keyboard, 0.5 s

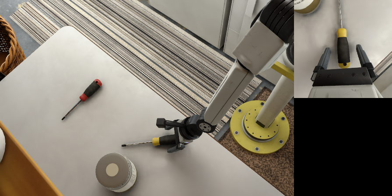R -60 900 248, -63 78 -5, -8 0 100, 68. Camera 927, -14 90 40, 99 15 0

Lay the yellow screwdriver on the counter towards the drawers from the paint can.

> d34 r89 w2 k1 j2
